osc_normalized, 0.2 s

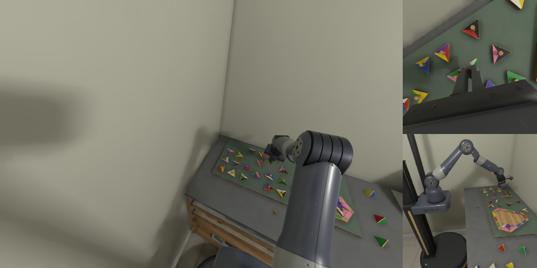R 698 35 91, 37 -8 -93, -24 -97 0, 10. Base. Camera 18 191 768, 68 33 -66, 44 -90 0

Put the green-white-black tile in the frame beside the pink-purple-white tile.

[-0.134, -0.304, 0.011, -0.013, 0.000, -0.266, 1.00, 0.000, 0.000, 0.000]
